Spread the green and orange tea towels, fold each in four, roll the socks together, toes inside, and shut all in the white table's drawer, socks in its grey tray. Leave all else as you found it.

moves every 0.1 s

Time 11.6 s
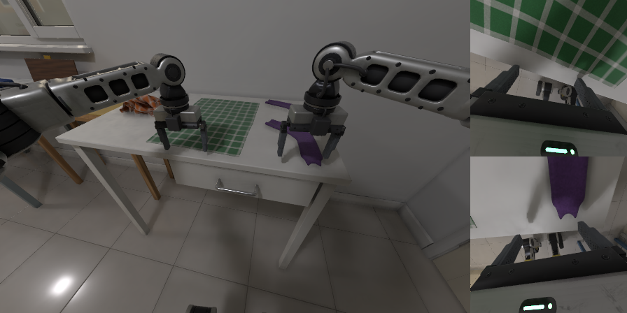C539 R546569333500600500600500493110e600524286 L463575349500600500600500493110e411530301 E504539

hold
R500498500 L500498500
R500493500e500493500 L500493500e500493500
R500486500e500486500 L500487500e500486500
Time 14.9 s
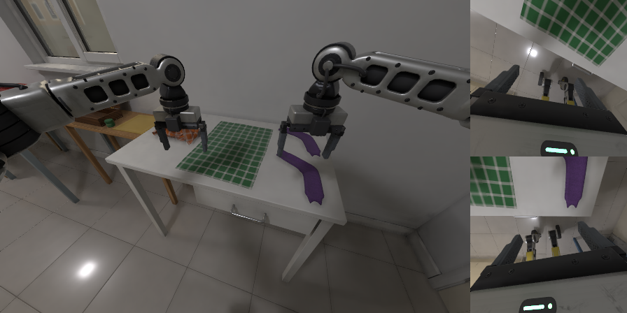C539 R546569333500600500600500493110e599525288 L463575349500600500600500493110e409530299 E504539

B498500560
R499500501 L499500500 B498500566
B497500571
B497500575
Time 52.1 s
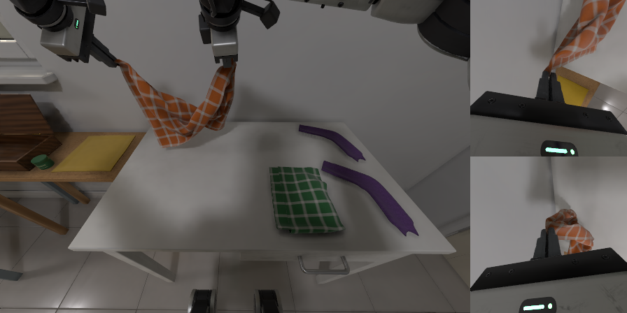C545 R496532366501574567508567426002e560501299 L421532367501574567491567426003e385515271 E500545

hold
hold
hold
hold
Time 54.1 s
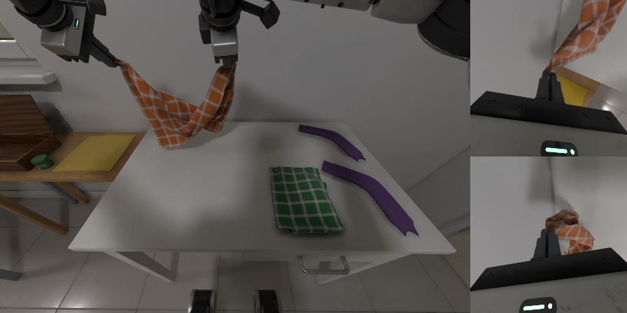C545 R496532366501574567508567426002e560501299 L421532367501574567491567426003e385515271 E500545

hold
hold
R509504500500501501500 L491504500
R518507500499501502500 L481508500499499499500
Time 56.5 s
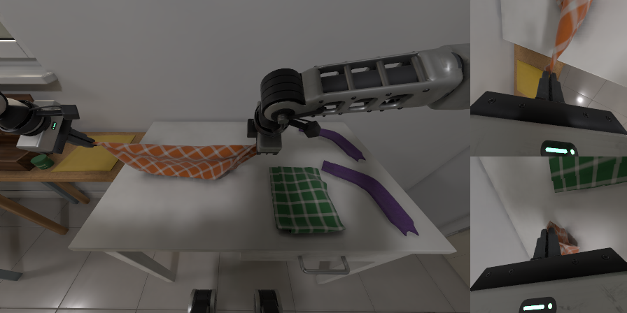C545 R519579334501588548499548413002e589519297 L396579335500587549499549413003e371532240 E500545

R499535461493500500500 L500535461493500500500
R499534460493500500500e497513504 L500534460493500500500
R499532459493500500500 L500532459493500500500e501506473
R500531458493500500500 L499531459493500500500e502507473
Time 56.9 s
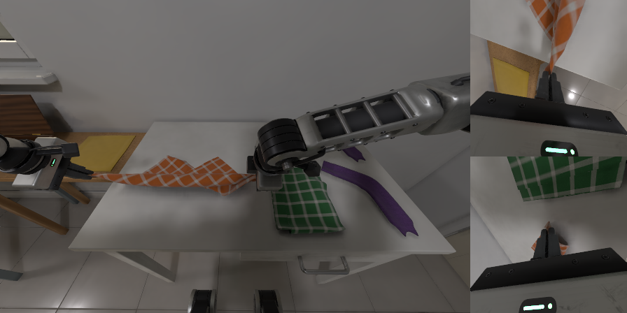C545 R519592319501591541499541409002e588526299 L396592320500591541499541409003e371535229 E500545

R500531457493500500500 L499530458492500500500e503507473
R499529458493500500500 L500529457493500500500
R499530457492500500500 L500530457493500500500
R500528460493500500534 L500528460493500500500
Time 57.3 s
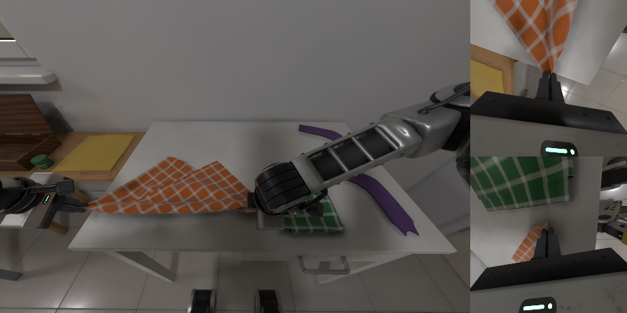C545 R519607298501596530499530404002e585534301 L396607299500595530500530405003e373536217 E500545

R500517475496500501500 L500517475495500500500
hold
hold
R500498501499500500503
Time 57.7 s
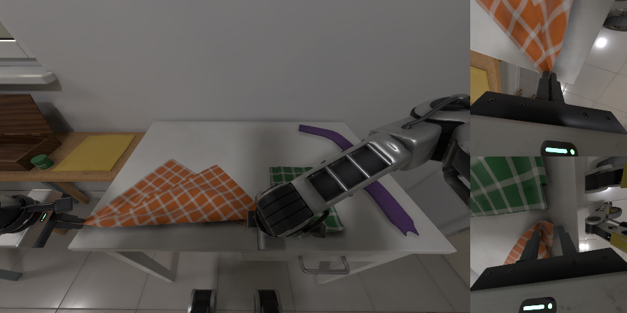C545 R519611292500597526499526403036e584538301 L396611293500597526500526403003e373536213 E500545

R504485502495501503500
R508472503491502507503e533478486
R510466504489502508500 Le500502498
R510465504489503508504
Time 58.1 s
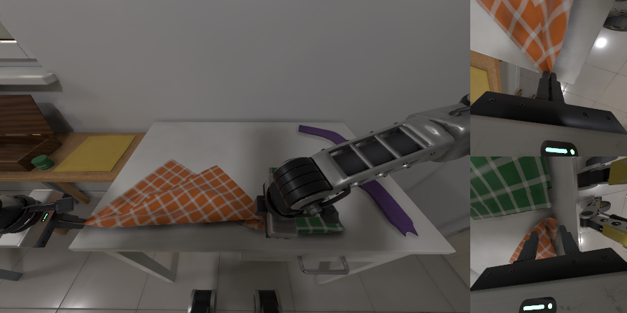C545 R522602293493599515495515401042e595531296 L395612293500597526500526403003e373536214 E500545

R509465504489503508500
R509467503489502508500
R505479502493501505500
hold
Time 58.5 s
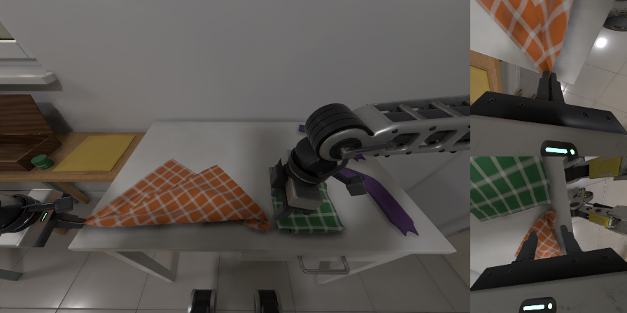C545 R525588294482598502491500400046e606527287 L395611293500597526500526403003e373537213 E500545

R500500500
hold
hold
hold
R500501500
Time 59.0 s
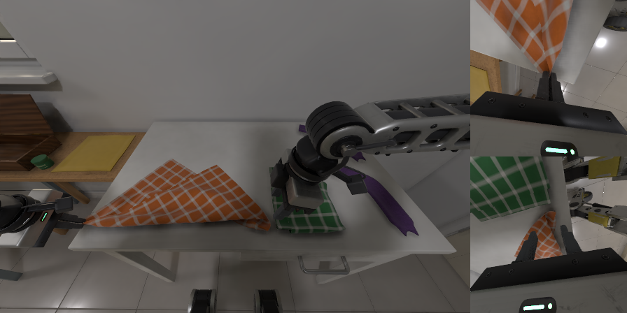C545 R525588294483598502491500400046e606527287 L396611293500597526500526403003e373537213 E500545

hold
R500501500
hold
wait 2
R487505518500501501500
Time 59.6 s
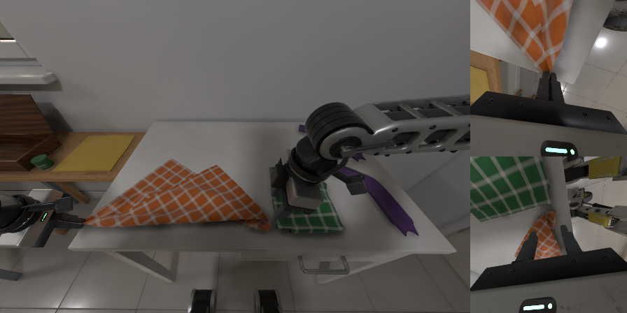C545 R525588294483598502491500400046e606527287 L396611293500597526500526403003e373537213 E500545

R474510535500501501497
R468512542500501501500e468505524
R468511542501501502500e467503521
R469511542501501502500e466506519
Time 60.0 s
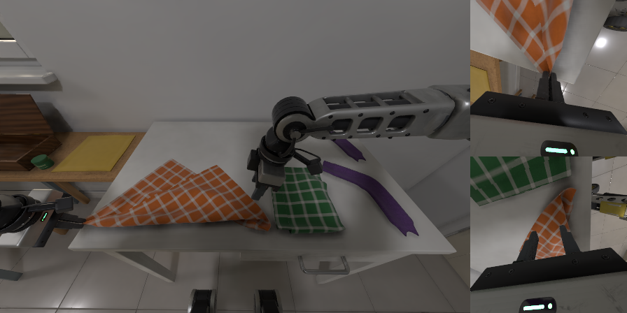C545 R513593311481598502489500401043e594529296 L396611293500597526500526403003e373537213 E500545

R469511543501502502497
R468511543
R468511543501501502500
R468511543501501502500
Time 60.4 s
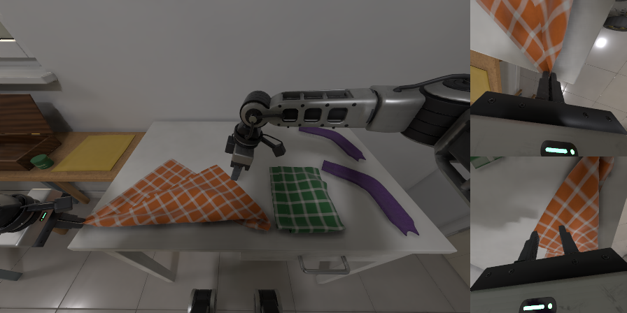C545 R499598329479598502487500401040e578533303 L396611293500597526500526403003e373537213 E500545

R469511543501501502500
R469511542501501502500
R471511539501501502497
R481507525501501501500
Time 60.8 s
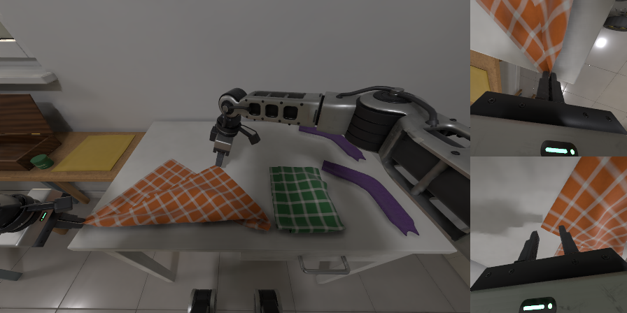C545 R486603347476597503486499401038e559539306 L396611293500597526500526403003e373537213 E500545

hold
hold
hold
hold
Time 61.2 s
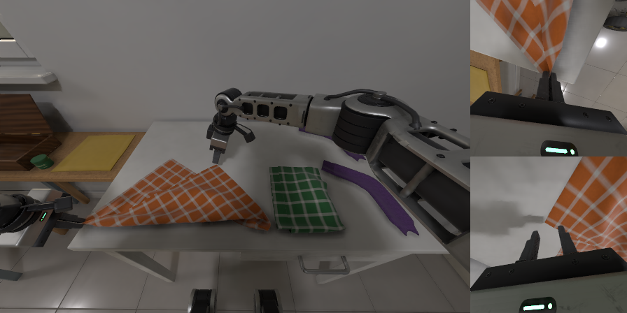C545 R484603349476597503485500401037e556540306 L396611293500597526500526403003e373537213 E500545

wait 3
R500499501
hold
hold
R499500500
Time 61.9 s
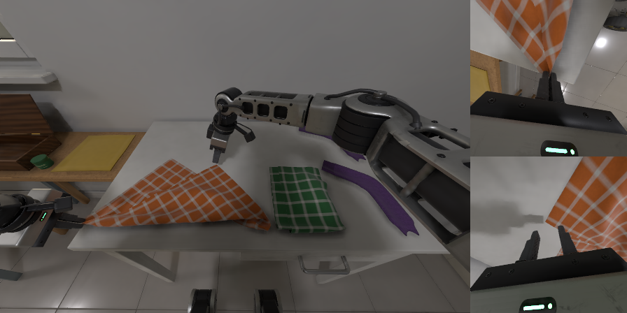C545 R485603349476597504485500401037e556539306 L396611293500597526500526403003e373537213 E500545

hold
R499502500
R497515500
R494528501
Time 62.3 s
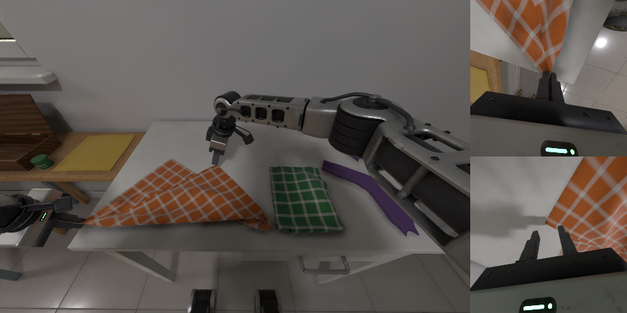C545 R483607349476597503485500401037e555541306 L395611293500597526500526403003e373537213 E500545

R494527501
R495518501
R497512501
R498509499500500500491
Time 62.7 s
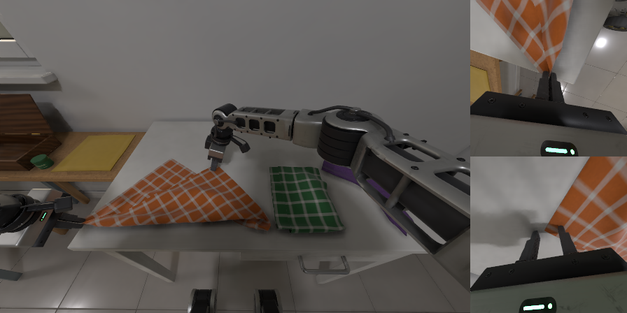C545 R481614350476597503485500401037e551546305 L395611293500597526500526403003e373537213 E500545

R499505498
R499505496500500500486
R499505495
R500505494500500500491
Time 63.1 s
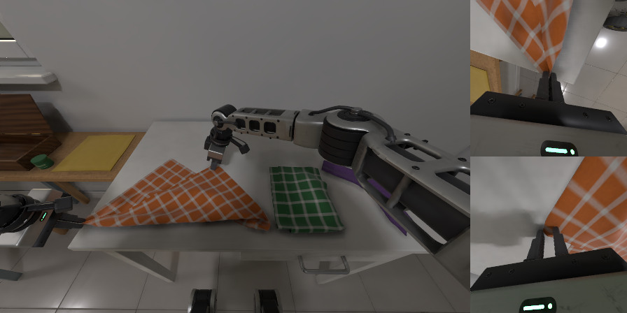C545 R481614349476597504485500401019e551546305 L395611293500597526500526403003e373537213 E500545

R499505493
R500505494500500500495
R500505493500500500495
R500505494
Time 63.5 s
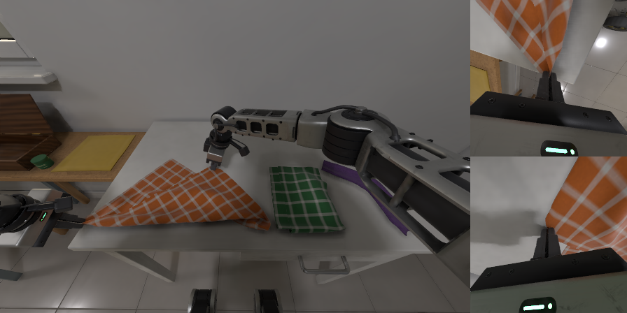C545 R481614346475597504485501401002e553546305 L396611293500597526500526403003e373537213 E500545

hold
hold
hold
R502484497 L498481511502502500500
R504463497 L496462521504503501500
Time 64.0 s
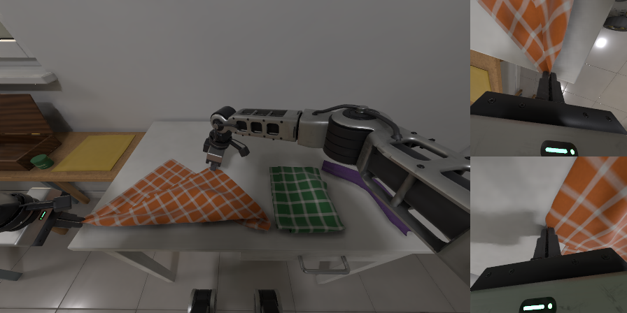C545 R481614346476597504485500401002e554544306 L396610293500597526499526403003e373537213 E500545

R505449499 L495454525505503501500
R506449499 L496455525506502501500
R505450499 L496456526506502501500
R506451501501500499500 L496456527506502501500
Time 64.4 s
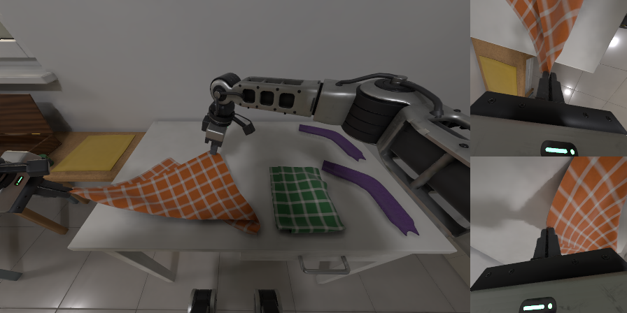C545 R483590345476597504485500401002e559533306 L393588306500594535495535406003e373536217 E500545

R507453504503499499500 L498457529506503501500
R509456507505499498500 L500459532507503501500
R512459511508499497500 L503461536508502500500
R513462515511498497500 L504464538509502501500
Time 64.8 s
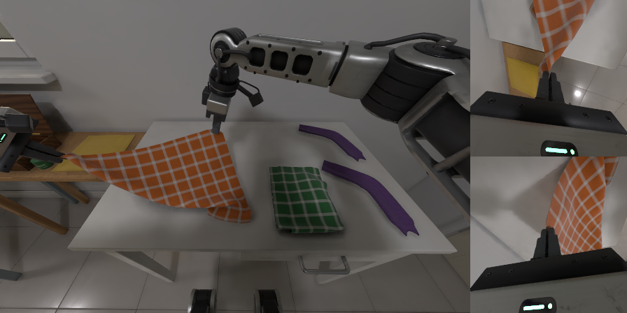C545 R487571348478597512487509401002e561522305 L393570320501590544491544411003e371534228 E500545

R515466519513497496500 L506467540509502501500
R517470521514497495500 L508470541510501501500
R518473523516498495500 L509473542510501501500
R518476524517498495500 L509475541510501501500e505489526
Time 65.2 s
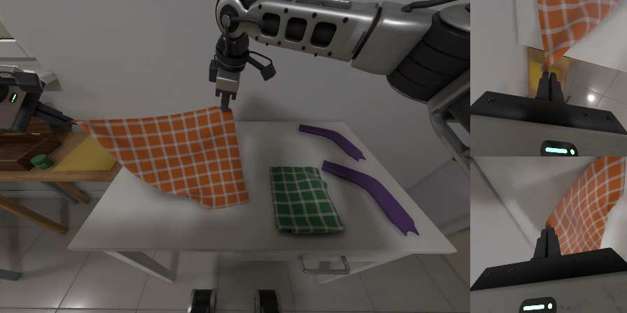C545 R494557357484594531492530405002e565514303 L396557337501583556488556418003e372531241 E500545

R519477525517497494500 L510477540510501501500
R518477524517497494500 L510477540511501501500
R518477524517498494500 L510478540510501501500
R517477523516498493500 L510477540510501501500
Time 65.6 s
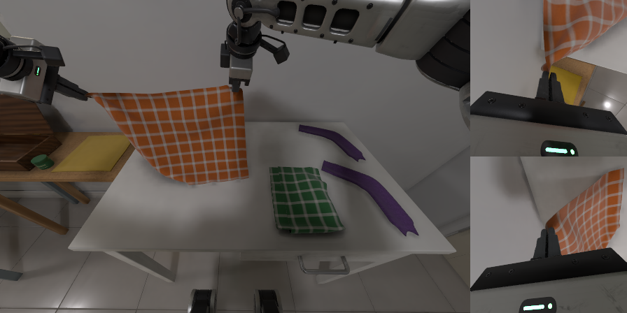C545 R502547367490584554499554416002e569509301 L401547355501574568486567427003e374527253 E500545

R518477524516498493500 L510477540510501501500
R518477524517498493500 L510477539510501501500e511491524
R518476523517498493500e507490494 L510477539510501501500e513489525
R518476523516498493500 L509476539510501501500
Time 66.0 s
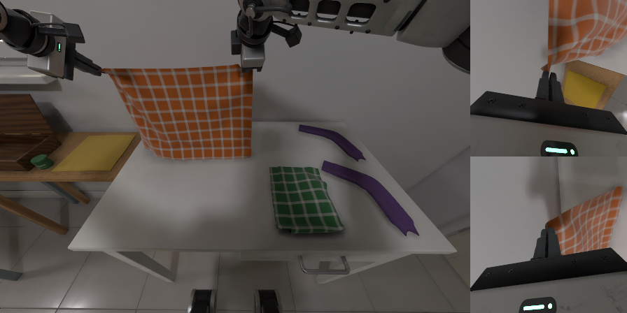C545 R510537377496569572508572432002e572505299 L405537372501563577484577438003e380522265 E500545

R518475523516499492500 L509477539510501501500
R517478521515499492500 L509479537509500501500
R511486513509500495500 L505487523506500501500
R505495504503500499500
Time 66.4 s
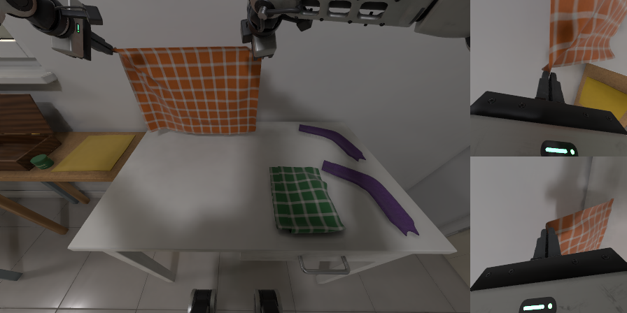C545 R516528386501554584517583447002e574503297 L409528387501554584482583447003e386520275 E500545

R500499500501500500500 L497499500
hold
R501501500
hold
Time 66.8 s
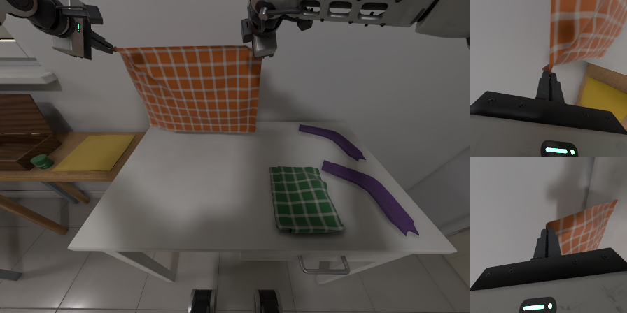C545 R516528386500553585517583448002e575503297 L409528387501553585482583448003e386520275 E500545

hold
hold
hold
hold
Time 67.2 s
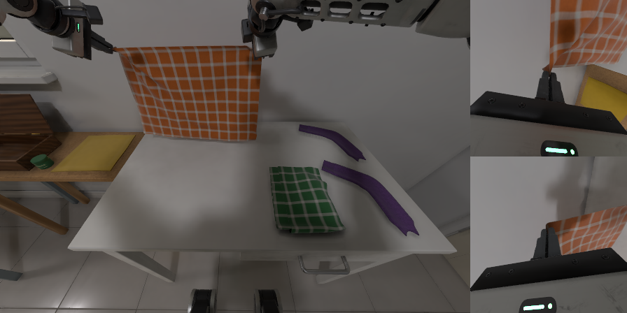C545 R516528386500553585517583448002e575503297 L409528387501553585482583448003e386520275 E500545

hold
hold
hold
R502512480494501500500 L500512479494500500500
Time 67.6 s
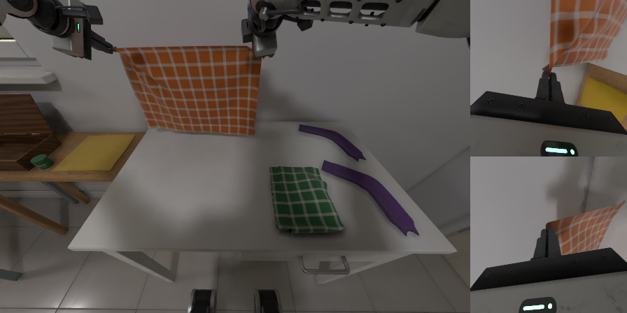C545 R516528386500553585517583448002e575503297 L409528387501553585482583448003e386520275 E500545

R503525460488501500500 L501525459488500500500
R503530452486500500500 L501530451486499500500
R502533454485500500500 L501534454485500500500e486504476
R502539460486500500500 L500540459486500500500
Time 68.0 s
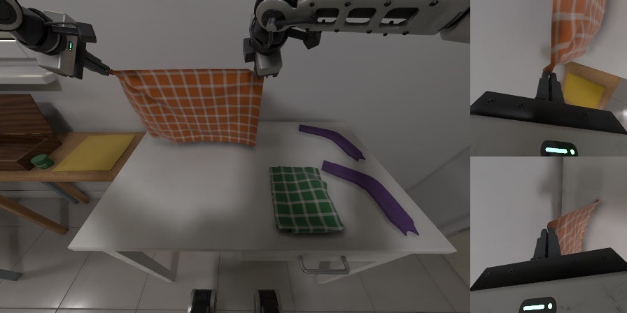C545 R517540367500568573517572433002e582503295 L410540369501568573482572433003e380522265 E500545

R501543464487500500500 L500544463487500500500
R501547468488501500500e506510502 L500548467488500500500
R501549470489501500500 L499548470488500500500
R500549470489500499500 L499549470488500500500
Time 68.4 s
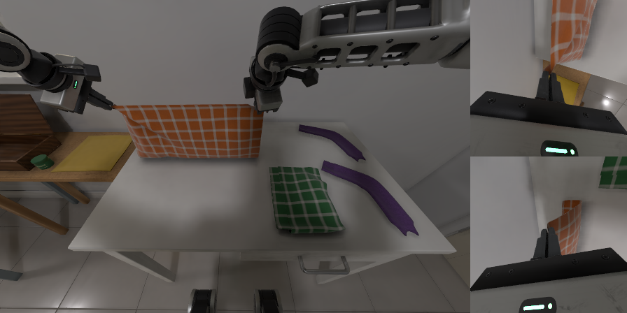C545 R517557355500578562517561423002e585508296 L410557356501578563482562423003e376527258 E500545

R500549471489500499500 L499549470489500501500
R500548471489501500500 L499548469490500501500
R501547469490501500500 L499547468489500500500
R501545467490500500500 L499545466490500500500
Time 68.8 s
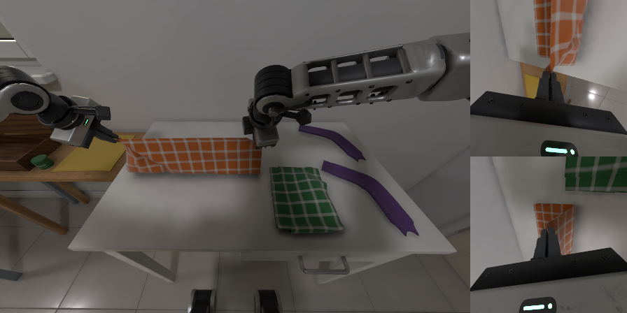C545 R517580341501588548516547414002e586516298 L410580342501588548482547414003e374531252 E500545

R500543465491500500500e499516504 L499543464491500500500
R500537463493500500500 L499537463493499500500
R499531463494500500500 L499532463494499500500
R500527462495500500500 L499527462495500500500
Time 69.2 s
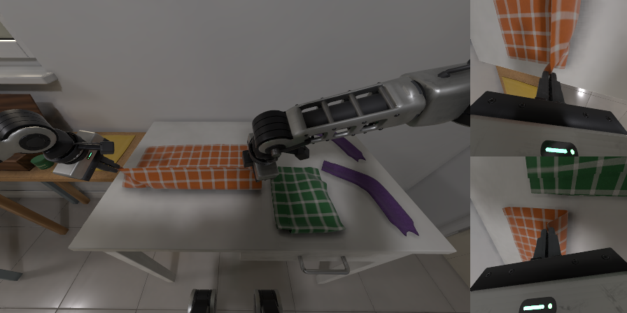C545 R517596325500592539516538409002e585523300 L410596326501592539482538409003e372534244 E500545

R500526461496500499500 L499525461495500500500
R500524461496500499500 L500524460496500500500
R500522461497500500500 L500523459497500500500
R500521460497500500500e491515504 L499522459497500500500
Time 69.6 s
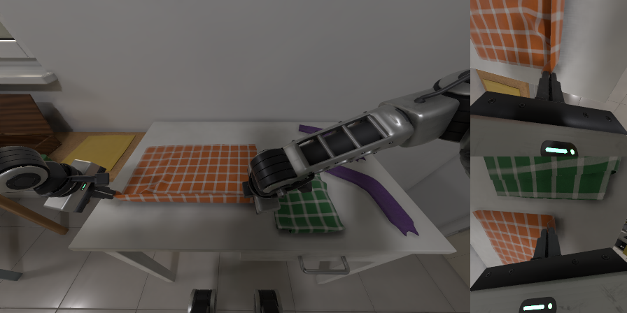C545 R517606308500594534517533407002e584530301 L409606310501594534482534408003e371535233 E500545

R500520463497500500530e490514505 L499520462497500500529
R502513476 L498513475e502500482
R504502490498500500518 L497502489498500500524e502502489
R512485496494500500500 L488485495494500500500e502503490
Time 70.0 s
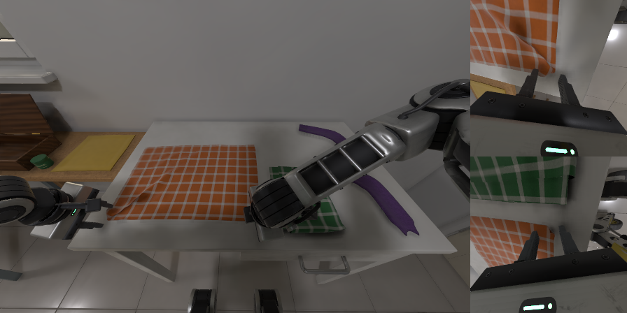C545 R517611298500595531517531406041e582533302 L409611299501595532482531407041e371534224 E500545

R519470496490500500505 L480471496490500501504
R524465497489500500500 L476466497489500500500
R527466500489500500500 L474467500488500500500
R529468504489500500500 L472468505489500500500
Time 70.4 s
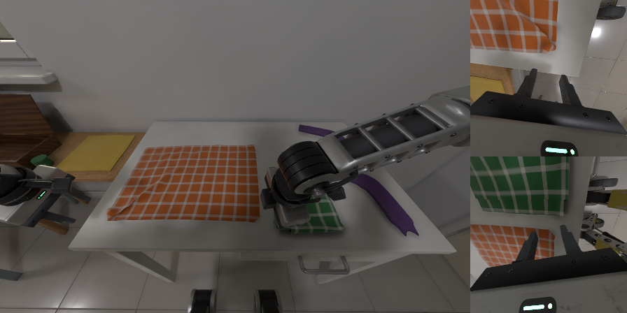C545 R528597297500599516517516403046e597523294 L398598298500599516482516403045e372535222 E500545

R530470507490500500500 L471469508490500500500
R530471509490500500500 L470470509490500500500
R528473509491500500500 L472473509491500500500
R517483506 L483483506
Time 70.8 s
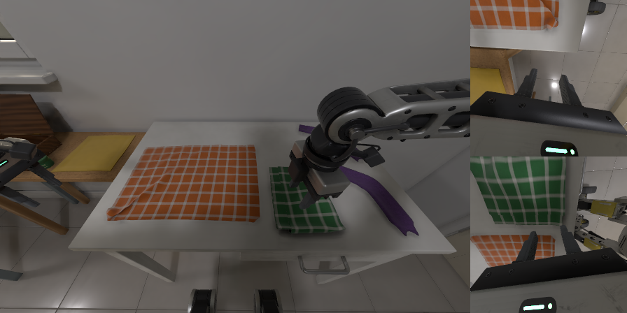C545 R539586300499600503517503401046e610519282 L387586301501600503482503402045e371534230 E500545

R506494502498500499500 L494494502498500501500
hold
hold
hold
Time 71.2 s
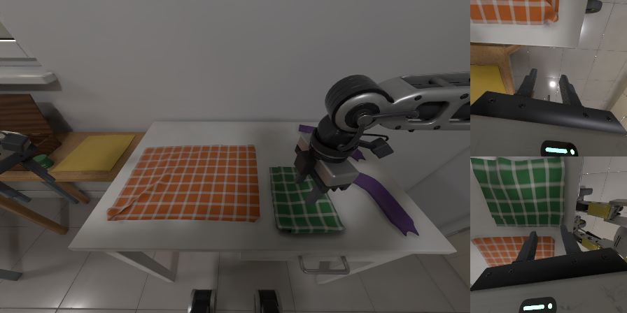C545 R542583301500600500517500401046e611519281 L384583302500600500482500402045e371533231 E500545

hold
hold
R500501499
hold
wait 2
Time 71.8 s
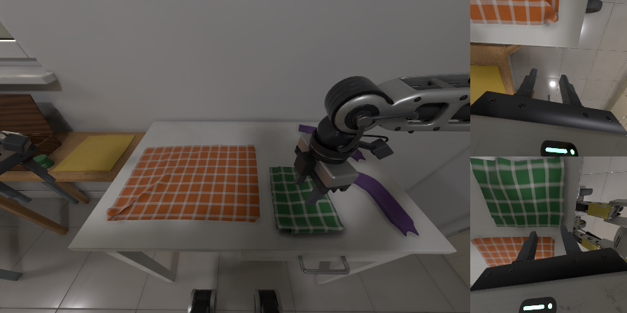C545 R542583300500600500517500401046e611519281 L384583302500600500482500402045e371533231 E500545

R491508516500502500500 L510508514500498500500
R481515531500503500500e478503523 L520516527500495500500
R477519537500503500500e472503526 L523520534500494500500
R477518536500504500500 L523519532500494500503
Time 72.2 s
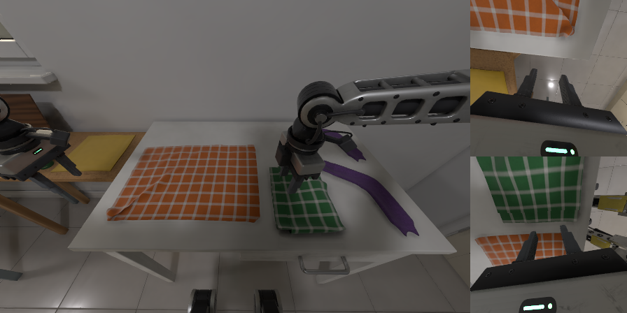C545 R534590313500600500513500401046e603520289 L392590313500600500489500401046e372533241 E500545

R477518535500504500500 L524517531500495500500
R477519537501504500500 L524518532500495500500
R477519537501504501500 L523518532501495500500e511501537
R478518536501503501503 L523518531501494500500e513500536
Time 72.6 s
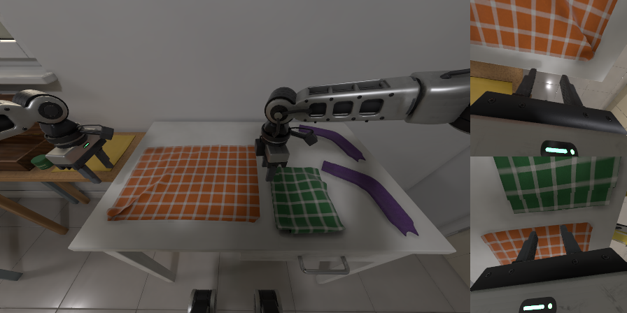C545 R524598328500600499507499400046e590525298 L402598327500600500497500400048e376534258 E500545

R477518536501503500500 L523518532501494500500
R478517534501503500500 L522517530500495500500
R486510521 L513511518
R496503507 L505503506501499500500
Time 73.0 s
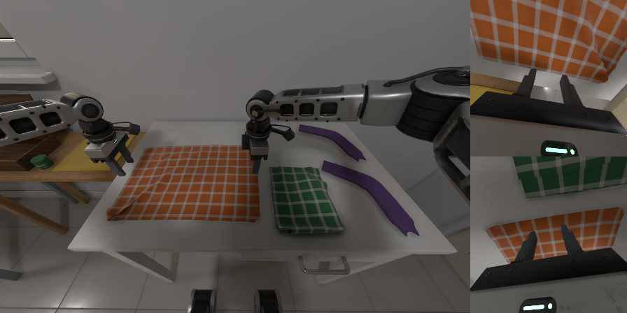C545 R517604339500600500503500400049e577530303 L410604336500600499503499400048e382535271 E500545

hold
R500499500500501500500
R500500501 L499500500
hold
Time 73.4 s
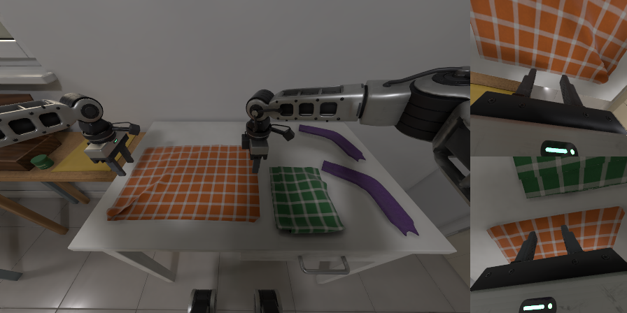C545 R517603340500600500503500400049e577530303 L410603337500600500503500400048e382535271 E500545

hold
hold
R500517500 L500517500
R500532500 L500532500
R500529500 L500529500
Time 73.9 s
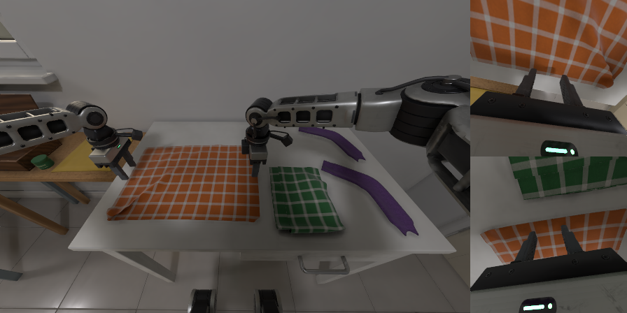C545 R517608340500600500503500400049e576534304 L409608337500600500503500400048e383538272 E500545

R500516500 L500517500
R500511500 L500510500
R500509500500500500487 L500509500500500500488
R500506501 L500506501
